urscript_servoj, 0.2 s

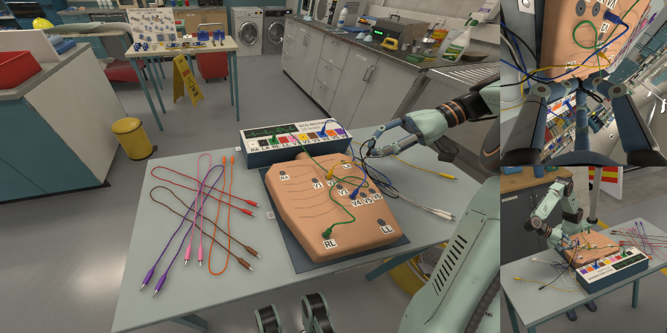R joints 54 22 78 47 105 -133, 395 -242 143, 21 72 -67, 16 65 75, 10, tips 0 -18 147, 11 1 146, -10 1 145. Torso joints 86. Base. Head -13 46. Camera 80 192 484, 68 -16 -72, -22 -97 0
servoj([0.9356, 0.3880, 1.3596, 0.8210, 1.8317, -2.3157])
rq_move(237)
set_thumb([0.000, -0.018, 0.147])
set_index([0.011, 0.001, 0.146])
set_middle([-0.010, 0.001, 0.145])
set_torso([0.086])
set_base([0.000, 0.000, 0.0000])
set_head([-0.2245, 0.7988])

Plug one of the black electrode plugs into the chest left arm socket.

servoj([0.9163, 0.3887, 1.3613, 0.8303, 1.8190, -2.3033])
rq_move(255)
set_index([-0.005, -0.001, 0.138])
set_middle([0.006, 0.000, 0.138])
set_base([0.000, 0.000, 0.0001])
set_head([-0.2234, 0.7992])
